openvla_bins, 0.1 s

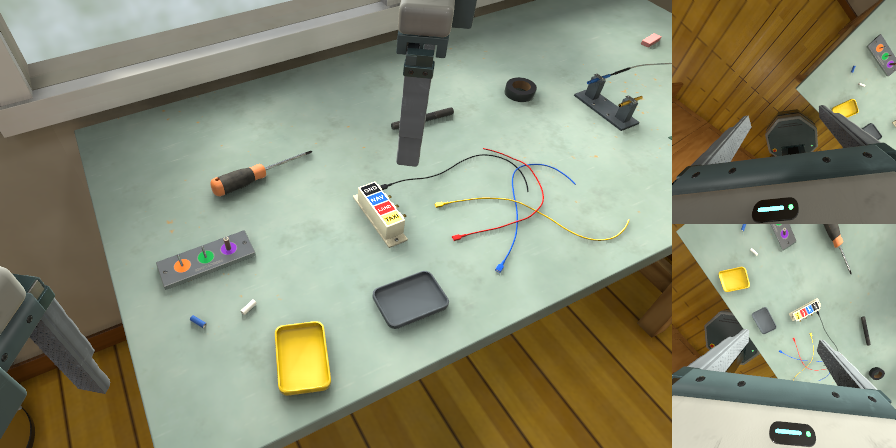R 93 -128 618, 1 65 76, 19 -75 64, 128. L -207 174 364, 1 65 76, 19 -75 64, 128. Camera 668, -1 -65 -76

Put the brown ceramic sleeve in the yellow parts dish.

127 128 128 128 128 128 237 128 128 128 128 128 128 255
